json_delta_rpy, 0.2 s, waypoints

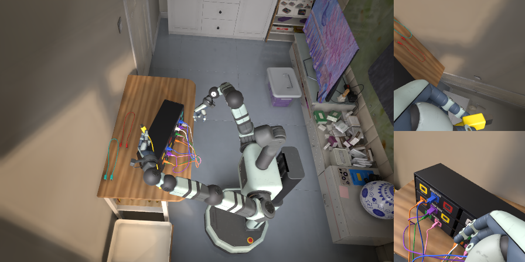R 344 -374 324, -9 51 -85, 97 -17 -20, 21, tips 13 16 104, 13 63 105, 5 37 62, -8 34 56. L 623 -44 700, -9 -86 50, -45 48 75, 4, tips 10 -27 105, 13 -48 107, 5 -38 54, -9 -36 48. Base. Camera 479 578 1658, -7 -55 -83, -100 5 5

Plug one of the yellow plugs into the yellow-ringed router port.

{"right": {"position": {"x": 0.0, "y": -0.3, "z": -0.1}, "thumb": {"thumb_x": 0.1, "thumb_y": 0.1, "thumb_z": 0.0}, "index": {"index_x": -0.2, "index_y": 0.5, "index_z": 0.0}, "middle": {"middle_x": 0.0, "middle_y": 0.0, "middle_z": -0.4}, "ring": {"ring_x": 0.0, "ring_y": -0.2, "ring_z": -0.3}}, "left": {"position": {"x": 1.3, "y": 0.4, "z": -2.2}, "rotation": {"roll": -0.4, "pitch": -0.1, "yaw": 2.5}, "grip": 0.00, "thumb": {"thumb_x": 3.1, "thumb_y": -13.1, "thumb_z": -3.3}, "index": {"index_x": 1.7, "index_y": 12.6, "index_z": -4.1}, "middle": {"middle_x": 0.0, "middle_y": -0.1, "middle_z": -0.7}}, "base": {"forward": 0.0, "left": -0.1, "turn_left": 0.0}}
